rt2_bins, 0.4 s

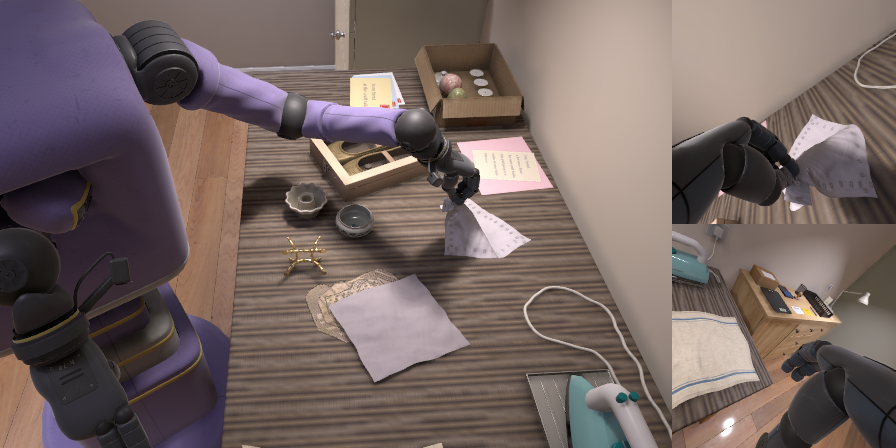R 552 15 284, 0 0 -100, 100 0 0, 83, tips 17 -11 104, 26 92 107, 7 92 107. L 355 688 101, 0 0 -100, -24 -97 0, 0, tips 16 -42 102, 26 -45 105, 7 -45 105. Camera 867 75 841, -57 37 -73, 55 84 0

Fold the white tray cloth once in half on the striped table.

0 128 128 128 128 128 128 0 128 128 128 128 128 128 128 128 128 126 139 123 130 128 182 255 128 127 128 128 128 128 128 129 128
